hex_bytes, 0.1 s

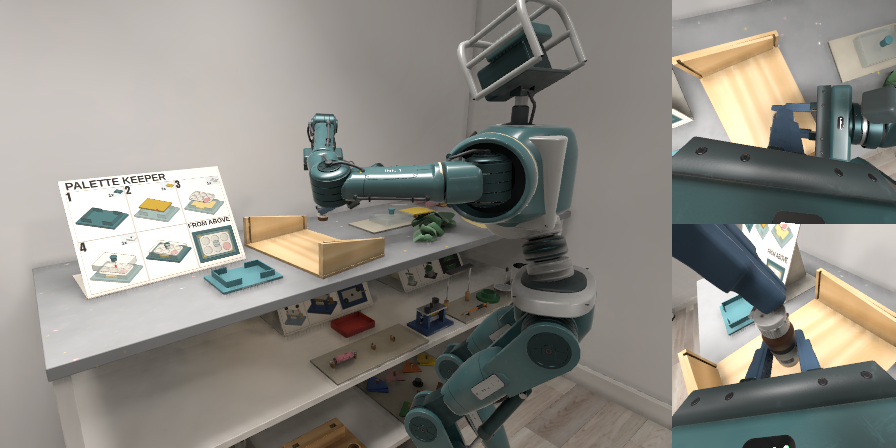R -45 309 1261, -86 46 -22, -26 -2 97, 30. L -43 232 1262, -6 86 51, 99 0 11, 0. Base. Camera 447, 0 27 96, 100 0 0

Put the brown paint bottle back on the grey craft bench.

800800800800800800C7380B80979E800800800F80800800800
